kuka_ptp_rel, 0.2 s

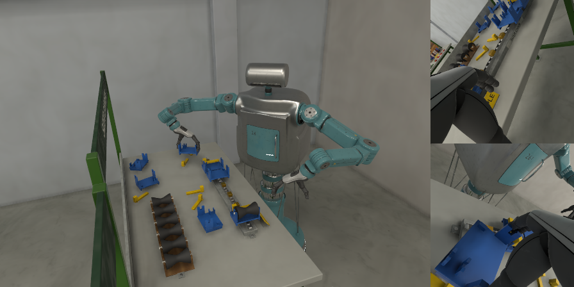R joints 64 79 -51 106 122 -94 -84, 360 -350 128, 0 -1 -100, -39 92 -1, 96, tips 15 -14 121, 21 108 122, 4 103 125. L joints 45 68 -34 109 99 -72 -41, 442 296 87, 0 0 -100, -34 94 0, 96, tips 15 22 118, 21 -115 119, 5 -115 120. Torso joints 278. Base. Camera 1491 703 849, -72 -55 -42, -59 81 -5

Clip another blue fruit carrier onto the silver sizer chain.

R: PTP_REL {A1 2.06, A2 -4.93, A3 0.77, A4 6.10, A5 0.66, A6 -3.77, A7 2.00}
R: GRIP(88.9)
R: SET_thumb({thumb_x 0.0, thumb_y -1.1, thumb_z -0.2})
